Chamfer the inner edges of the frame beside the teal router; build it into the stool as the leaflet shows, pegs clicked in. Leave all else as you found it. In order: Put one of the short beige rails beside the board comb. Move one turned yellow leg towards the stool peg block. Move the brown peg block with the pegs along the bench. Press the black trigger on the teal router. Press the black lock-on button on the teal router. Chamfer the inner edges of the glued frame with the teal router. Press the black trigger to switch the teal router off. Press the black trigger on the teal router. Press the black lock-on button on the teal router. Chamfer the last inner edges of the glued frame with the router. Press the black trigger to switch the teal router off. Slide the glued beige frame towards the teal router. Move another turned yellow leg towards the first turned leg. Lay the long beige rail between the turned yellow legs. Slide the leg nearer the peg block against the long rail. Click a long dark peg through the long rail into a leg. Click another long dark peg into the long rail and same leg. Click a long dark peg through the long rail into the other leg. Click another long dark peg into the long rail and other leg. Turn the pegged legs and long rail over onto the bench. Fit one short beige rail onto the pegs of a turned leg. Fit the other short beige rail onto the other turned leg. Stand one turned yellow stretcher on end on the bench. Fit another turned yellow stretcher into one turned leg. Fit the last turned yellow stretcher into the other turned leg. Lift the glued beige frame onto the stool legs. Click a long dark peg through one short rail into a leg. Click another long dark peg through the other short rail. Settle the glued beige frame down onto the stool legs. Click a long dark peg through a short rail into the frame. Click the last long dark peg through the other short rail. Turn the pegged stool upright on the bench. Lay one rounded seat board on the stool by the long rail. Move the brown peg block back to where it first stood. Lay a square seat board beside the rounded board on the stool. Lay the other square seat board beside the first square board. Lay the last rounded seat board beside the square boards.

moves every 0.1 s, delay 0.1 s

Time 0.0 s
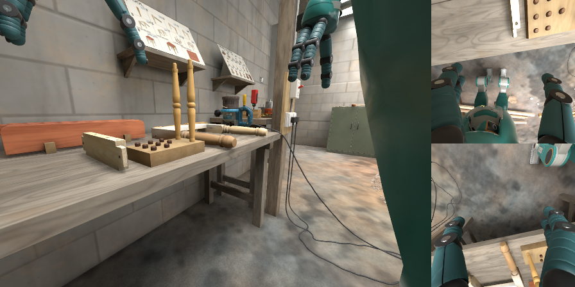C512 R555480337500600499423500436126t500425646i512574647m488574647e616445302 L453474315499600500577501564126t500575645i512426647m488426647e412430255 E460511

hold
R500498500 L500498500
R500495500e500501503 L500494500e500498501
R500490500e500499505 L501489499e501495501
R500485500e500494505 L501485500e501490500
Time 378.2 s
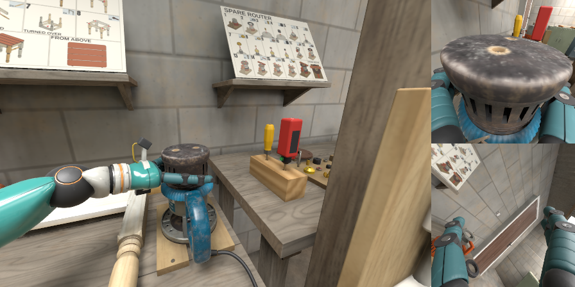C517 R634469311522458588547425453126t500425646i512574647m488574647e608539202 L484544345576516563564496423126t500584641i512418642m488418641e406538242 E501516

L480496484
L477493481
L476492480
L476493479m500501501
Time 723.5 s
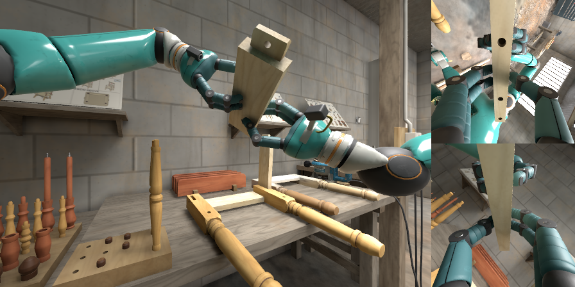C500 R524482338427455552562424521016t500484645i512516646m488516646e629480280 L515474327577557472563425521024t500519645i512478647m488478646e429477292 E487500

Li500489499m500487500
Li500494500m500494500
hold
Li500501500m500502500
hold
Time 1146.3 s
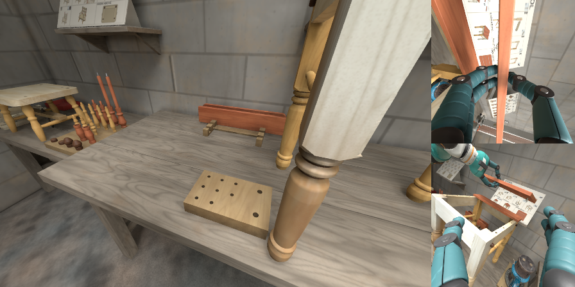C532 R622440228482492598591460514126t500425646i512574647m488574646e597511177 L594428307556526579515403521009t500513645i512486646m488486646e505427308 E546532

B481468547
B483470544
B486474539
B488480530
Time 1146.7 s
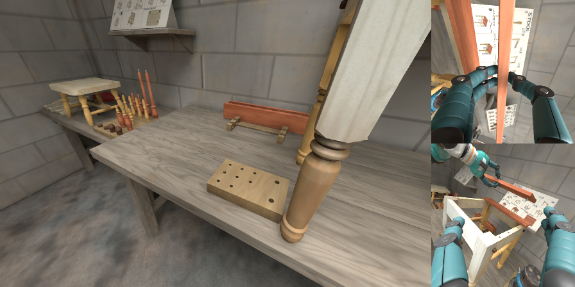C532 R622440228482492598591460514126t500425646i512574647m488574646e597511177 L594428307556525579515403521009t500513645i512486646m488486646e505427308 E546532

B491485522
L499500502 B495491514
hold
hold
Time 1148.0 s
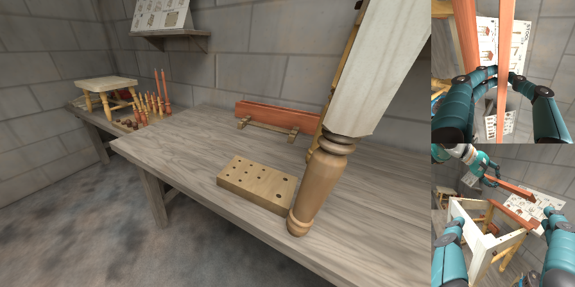C532 R622441230481492598591460515126t500425646i512574647m488574646e598511178 L593428307555526579515403521009t500513645i512486646m488486646e503427306 E545532

E401432
E381418
E376415
E388423
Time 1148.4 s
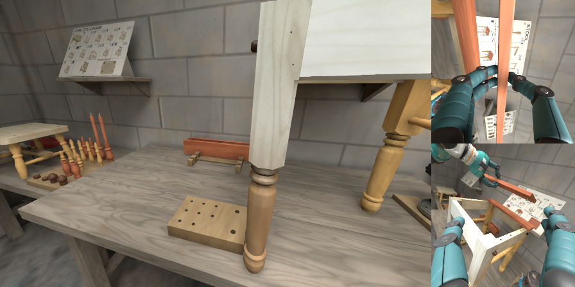C517 R613447271447492584579460546126t500425646i512574647m488574646e609517215 L558434334523526594507403525009t500513645i512486646m488486646e475433300 E524517

E416442
E451466
hold
hold
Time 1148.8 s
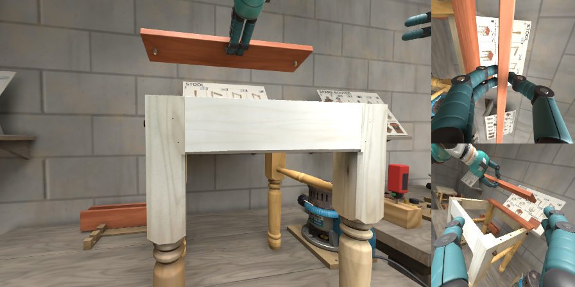C501 R585454312418492556554460574126t500425646i512574647m488574646e605524259 L510441347483526595496403525009t500513645i512486646m488486646e447440283 E501501

hold
hold
hold
hold
L503509503501500500500
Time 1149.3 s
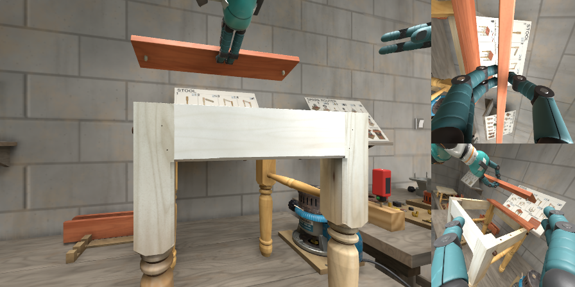C500 R583454314416492554552460576126t500425646i512574647m488574646e604524262 L507442348481526595495403525009t500513645i512486646m488486646e446441282 E499500

L507520506
L510530509502500500500
L512535510503499501500
L511537511
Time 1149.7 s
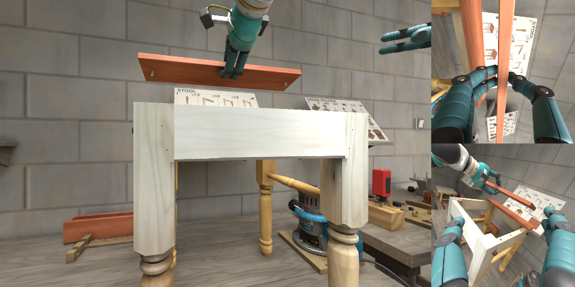C500 R583454314416492554552460576126t500425646i512574647m488574646e604524262 L510452351481524595495403523009t500513645i512486646m488486646e448445284 E499500

L510535509502500500500
L506529506
L503523504501500500500
L501521503
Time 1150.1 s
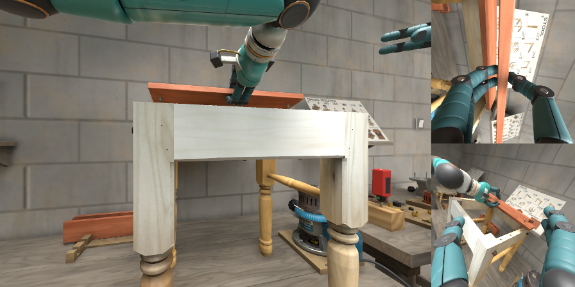C500 R583454314416492554552460576126t500425646i512574647m488574646e604524261 L514466355480522596496402521009t500513645i512486646m488486646e452454286 E499500

L500521502
L500516502
L499511501i500525487m500524489
L499506500
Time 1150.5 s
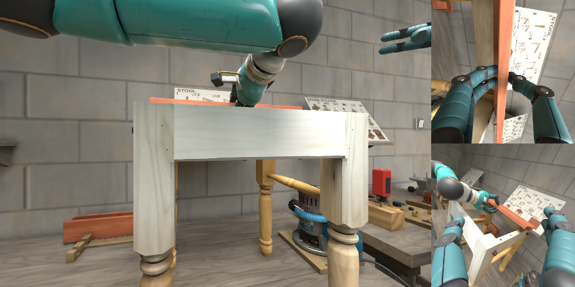C500 R583454314416492554552460576126t500425646i512574647m488574646e604524262 L514474356480521596496402521009t500513645i512486646m488486646e452459287 E499500

hold
hold
L500501501
L500502502500499499500
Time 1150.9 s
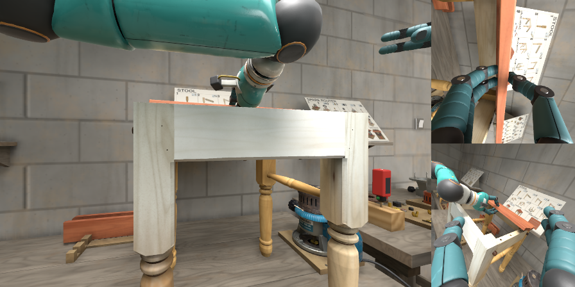C500 R583454314416492554552460576126t500425646i512574647m488574646e604524262 L514476356480521596496402521009t500513645i512486646m488486646e452460288 E499500

L500503502
L500503501
L500504500501500500500
L500504500
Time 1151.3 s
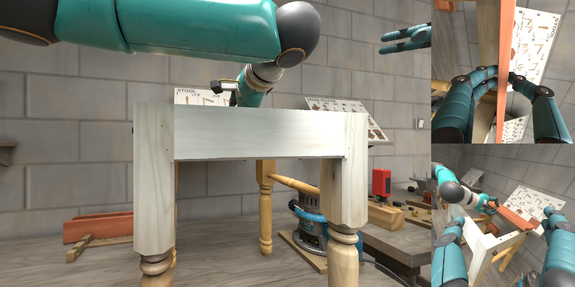C500 R583454314416492554552460576126t500425646i512574647m488574646e604524262 L513477357479522595495402521009t500513645i512486646m488486646e452461288 E499500

L500503499
L500503499
L500503499
L500503499
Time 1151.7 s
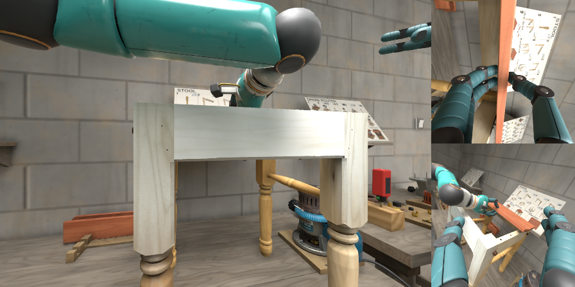C500 R583454314416492554552460576126t500425646i512574647m488574646e604524262 L513479356479521596495402521009t500513645i512486646m488486646e452462288 E499500

L500503499
L500503499
hold
hold
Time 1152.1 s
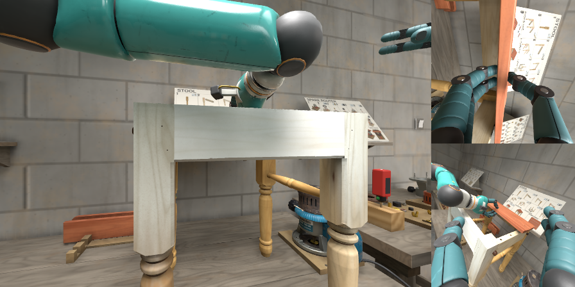C500 R583454314416492554552460576126t500425646i512574647m488574646e604524262 L514480356479521596495402520009t500513645i512487646m488486646e452462288 E499500

hold
L500502500
L500503500
L500504499
L500505499
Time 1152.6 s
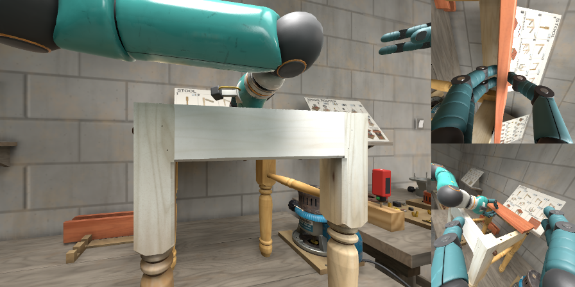C500 R583454314416492554552460576126t500425646i512574647m488574646e604524262 L514480356479520596495402520009t500513645i512486646m488486647e452462288 E499500

L500506499
L500507499t500474486m500525487
L500506499
L500506500
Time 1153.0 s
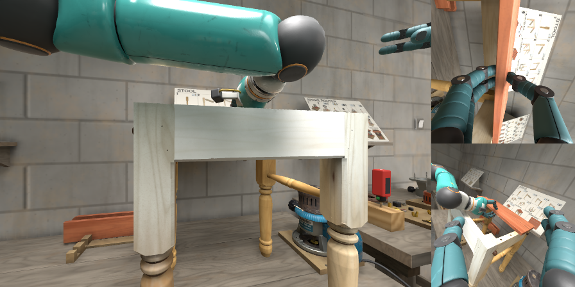C500 R583454314416492554552460576126t500425646i512574647m488574646e604524262 L514481355479520596495402519009t500512644i512486647m488485647e452463288 E499500

hold
L499506500
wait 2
L500505501
L500503501
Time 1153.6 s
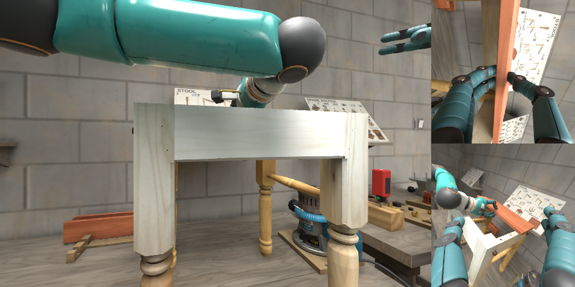C500 R583454314416492554552461576126t500425646i512574647m488574646e604524262 L514481355479519596495402519009t500513645i512487646m488486647e452463288 E499500

L500502500
L499501500
Lt500475487m500526486
L500501499
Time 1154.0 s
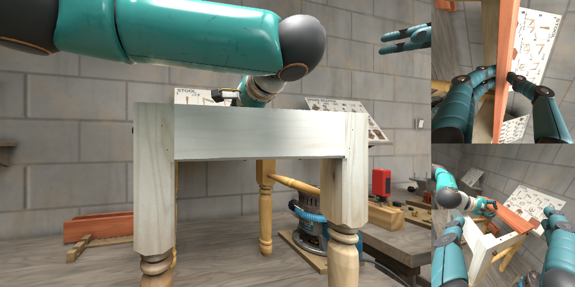C500 R583454314416492554552460576126t500425646i512574647m488574646e604524262 L514481355479520596495402519009t500512644i512486647m488486647e452463288 E499500

L500501498
L500502498499499500500
L500502498
hold
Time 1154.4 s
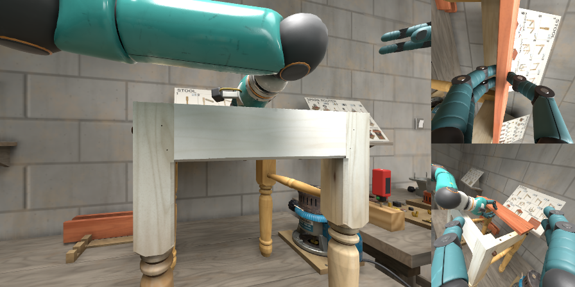C500 R583454314416492554552460576126t500425646i512574647m488574646e604524262 L514481355478520596495402519009t500513644i512486647m488486647e453463288 E499500

hold
hold
L500501500498500500500
L500500500498500501500
L500500500499500502500
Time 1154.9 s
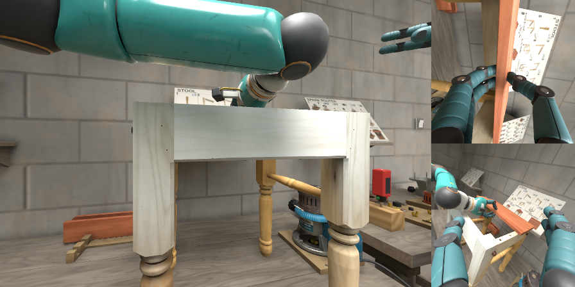C500 R583454314416492554552460576126t500425646i512574647m488574646e604524262 L514481355478520595495402520009t500513644i512486647m488486647e453463288 E499500

L500500501499500502500
L499499501498501502500
L499499501
Lt500476488i500526486
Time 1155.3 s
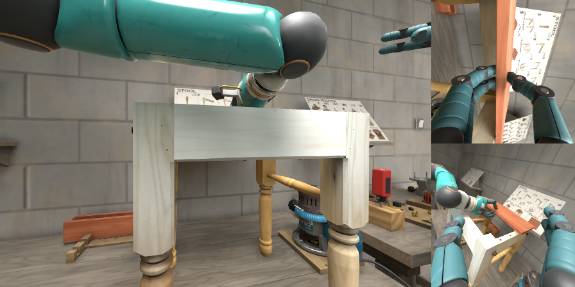C500 R583454314416492554552460576126t500425646i512574647m488574646e604524262 L514480355479521595499402521009t500513645i512486647m488486647e453462288 E499500

L500501501
hold
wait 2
L500501501500501500500
hold
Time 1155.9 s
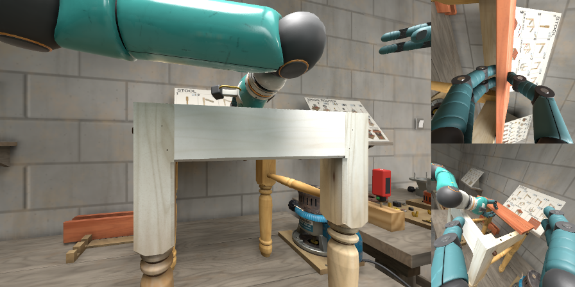C500 R583454314416492554552460576126t500425646i512574647m488574646e604524262 L514480355479521596499402521009t500513645i512486647m488486647e453462288 E499500

L499501501
L500501501500500499500
L500501501500500498500
L500501500499500498500
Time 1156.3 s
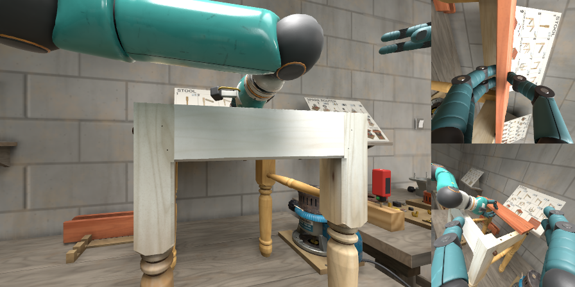C500 R583454314416492554552460576126t500425646i512574647m488574646e604524262 L514481356480520596497402520009t500513645i512486647m488486647e452462288 E499500

L500501500499500498500
hold
hold
L500500501
L499499501
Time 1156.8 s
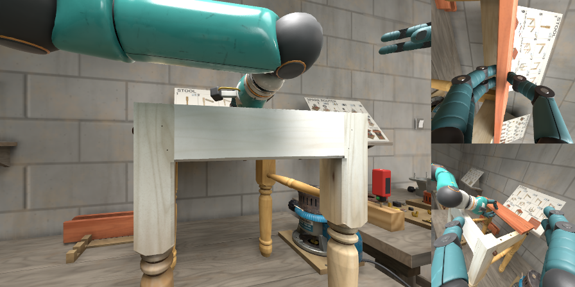C500 R583454314416492554552460576126t500425646i512574647m488574646e604524262 L514481356480521596496402520009t500513645i512486646m488486647e452463288 E499500

L499497501
L500496500
L500495500
L499494501
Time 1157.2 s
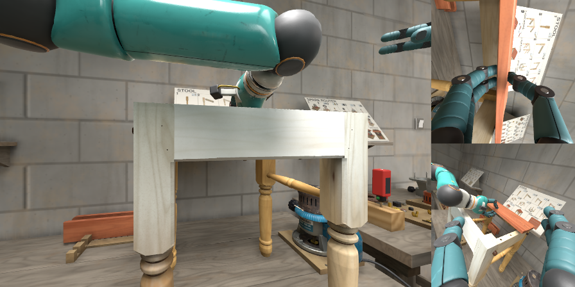C500 R583454314416492554552460576126t500425646i512574647m488574646e604524262 L513479356480521596495402521009t500513645i512487646m488486646e452462288 E499500

L499495501
L500496500
L500497500t500473486m500523488
hold
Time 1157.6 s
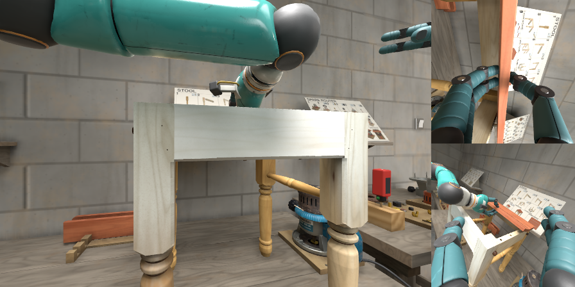C500 R583454314416492554552460576126t500425646i512574647m488574646e604524262 L513478356480522596495402521010t500514646i512488645m488488645e452461288 E499500

hold
hold
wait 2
L500500501
L500500502t500472485i500523488m500523489
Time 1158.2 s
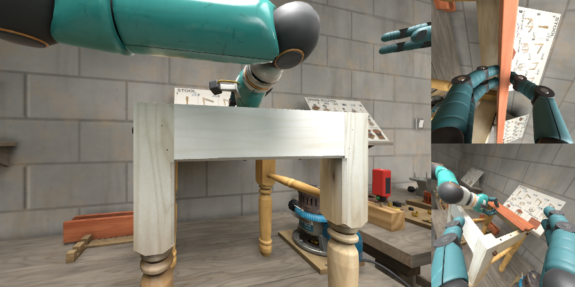C500 R583454314416492554552460576126t500425646i512574647m488574646e604524262 L513477356480522596495402521010t500514646i512488645m488488645e451461288 E499500

L500500502
L500500502
hold
hold
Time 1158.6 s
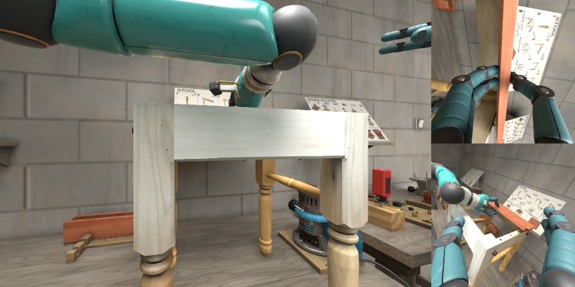C500 R583454314416492554552460576126t500425646i512574647m488574646e604524262 L513478357480522596495402521009t500514646i512488645m488488645e452461288 E499500

L500500500
hold
hold
L500499500
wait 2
L499500501
hold
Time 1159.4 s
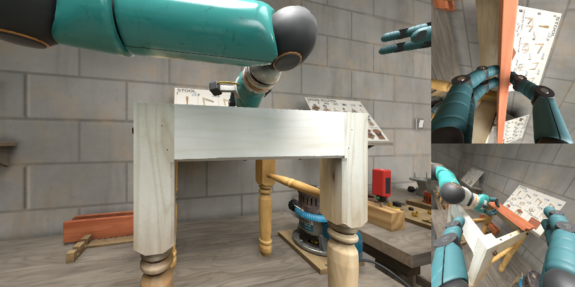C500 R583454314416492554552460576126t500425646i512574647m488574646e604524262 L513478357480522596495402521009t500514646i512488645m488488645e452461288 E499500

L500501500
L500501499
L500502499
L500502498
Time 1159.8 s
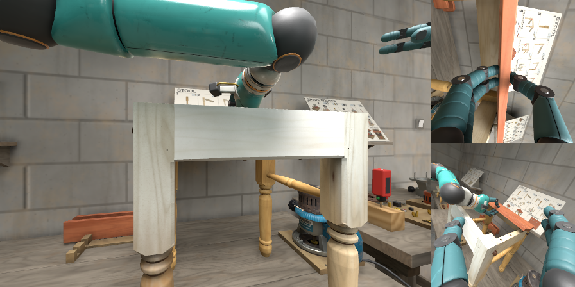C500 R583454314416492554552460576126t500425646i512574647m488574646e604524262 L513478357480522596495402521009t500514646i512488645m488488645e452461288 E499500

hold
L501502498
hold
L500502499
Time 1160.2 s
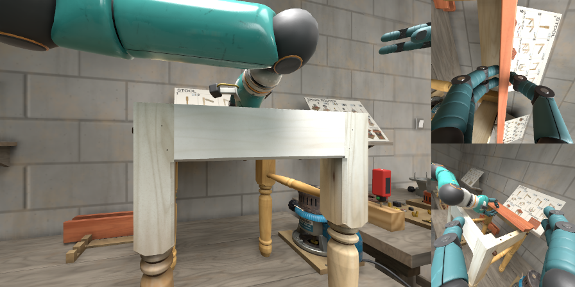C500 R583454314416492554552460576126t500425646i512574647m488574646e604524262 L513479357480521596495402521009t500514646i512488645m488488646e452462288 E499500

L500503499
L500503498
L501503498
hold
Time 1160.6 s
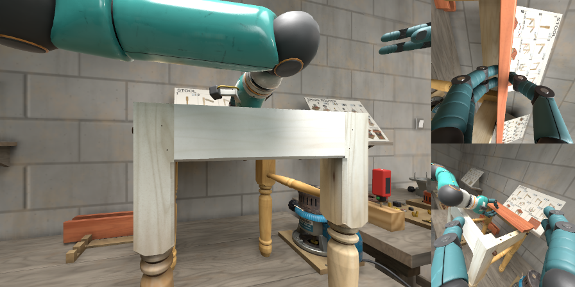C500 R583454314416492554552460576126t500425646i512574647m488574646e604524262 L513480356480521596495402520009t500514645i512487646m488487646e451462288 E499500

hold
hold
L500502499
hold
